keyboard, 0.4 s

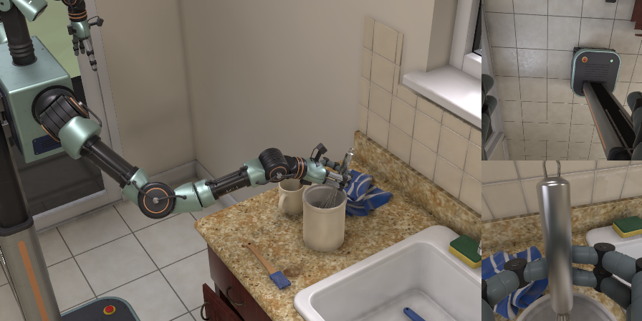R 238 1122 1502, 87 39 30, 33 0 -94, 12, tips 0 -17 129, 12 13 130, -12 13 130. L -587 1023 2098, 0 100 0, 51 0 -86, 126, tips 0 75 145, 12 -74 147, -12 -74 147. Camera 1339, -3 58 82, 100 5 0

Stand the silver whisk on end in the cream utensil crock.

R> a3 f17 x1 thumb 0 -11 6 index 0 9 5 middle 0 10 5
